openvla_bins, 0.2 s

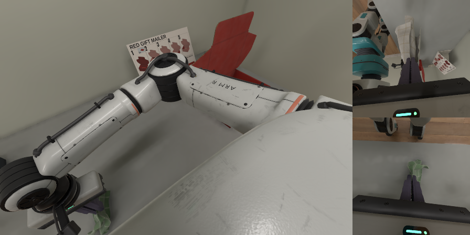R -233 267 419, -1 64 77, -84 42 -36, 3. L -436 165 138, 55 11 83, -63 -60 50, 2. Base. Head -36 50. Camera 581, 0 -64 -77

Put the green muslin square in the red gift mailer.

129 111 111 128 142 145 0 128 128 128 128 128 128 0 128 128 128 128 128
